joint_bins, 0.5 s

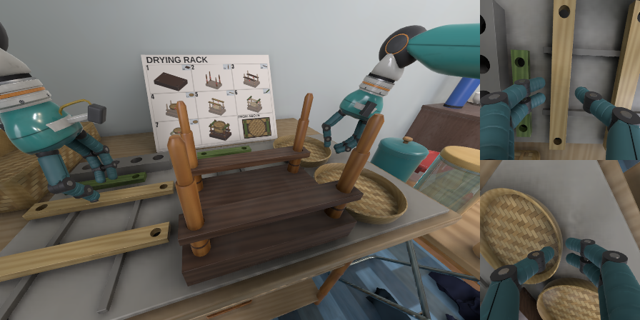R joints 42 60 -27 77 77 -83 134, 516 -394 49, 13 22 -97, -49 -83 -26, 14, tips 0 -16 145, 12 15 147, -12 15 147. L joints 70 53 -67 91 -94 76 -130, 485 172 62, -1 -17 -99, -100 0 1, 39, tips 0 29 145, 12 -27 147, -12 -27 147. Torso joints 487. Base. Head -16 33. Camera 194 -24 264, 81 -23 -55, -27 -96 0

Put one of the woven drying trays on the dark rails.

127 123 126 124 124 133 126 26 128 129 128 128 126 128 128 126 128 128 128 128 128 128 128 128 78 128 128 128 128 128 128 128 128 128 128 128 128 128 128 128
